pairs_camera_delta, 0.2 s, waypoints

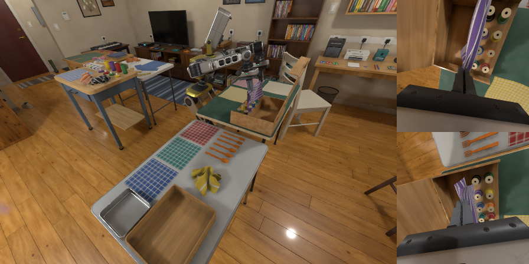R 331 -267 1040, 31 84 45, -75 -8 65, 2. L 434 -361 1144, 25 89 39, -75 -7 65, 2. Base. Camera 728, -7 -77 -63

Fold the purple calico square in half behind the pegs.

R: position x=+53 y=+24 z=-27 rotation rx=-3.4 ry=+3.3 rz=-3.8 grip=+3 | L: position x=+52 y=+23 z=-26 rotation rx=-5.0 ry=+3.5 rz=-2.4 grip=+2 | base forward=+0 left=+0 turn_left=-0.1
